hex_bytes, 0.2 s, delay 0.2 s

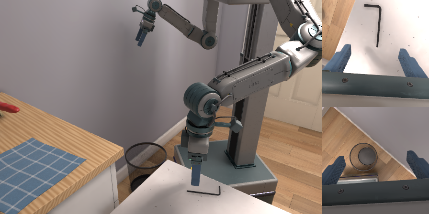R -120 352 1463, -42 90 -7, -18 0 98, 110. L 100 482 563, 0 100 0, -18 0 -98, 85. Camera 1312, 0 46 89, 100 -1 0

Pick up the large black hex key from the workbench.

8008008008008008000007E682493580080A7E1974
